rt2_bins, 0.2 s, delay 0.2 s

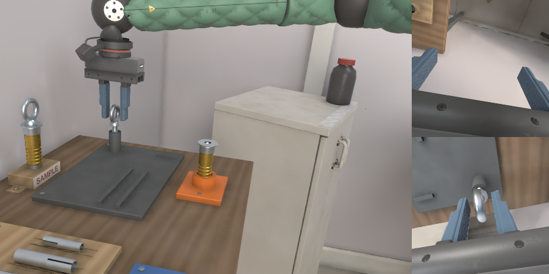R 834 -568 86, 0 0 -100, 100 -3 0, 30. L 867 189 238, 0 0 -100, 0 100 0, 110. Base. Camera 544 116 302, 12 -94 -33, -98 -16 9

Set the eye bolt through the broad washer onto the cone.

0 128 128 128 128 128 126 254 128 128 128 128 128 128 0 128 128 128
